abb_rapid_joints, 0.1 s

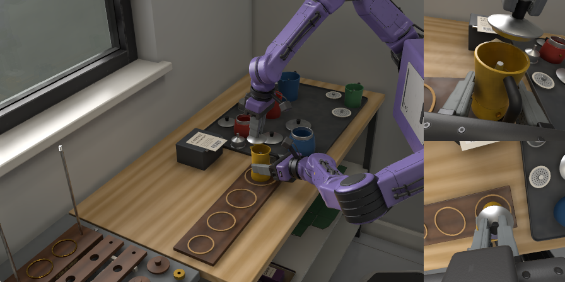R joints 142 3 24 96 -18 -56 86, 536 -127 166, 12 -8 -99, -53 -85 0, 14. L joints 74 22 68 104 -33 54 90, 518 -102 63, 73 -61 -31, -65 -76 0, 54. Torso joints 696. Camera 592 1180 940, 5 -85 -52, -100 -3 -5
T_ROB_R: MoveAbsJ [141.6,3.3,24.5,96.4,-18.0,-55.8,86.3], vmax, fine, tool0;
T_ROB_R: g_MoveTo 14.1;
T_ROB_L: MoveAbsJ [74.4,22.1,68.0,104.0,-32.8,53.7,89.8], vmax, fine, tool0;
T_ROB_L: g_MoveTo 53.9;
Set_torso [695.7];

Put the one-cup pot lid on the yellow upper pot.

T_ROB_R: MoveAbsJ [142.0,2.2,26.5,97.4,-17.6,-55.9,87.0], vmax, fine, tool0;
T_ROB_R: g_MoveTo 0.0;
T_ROB_L: MoveAbsJ [74.5,22.0,68.0,104.0,-32.4,53.7,89.6], vmax, fine, tool0;
T_ROB_L: g_MoveTo 43.9;
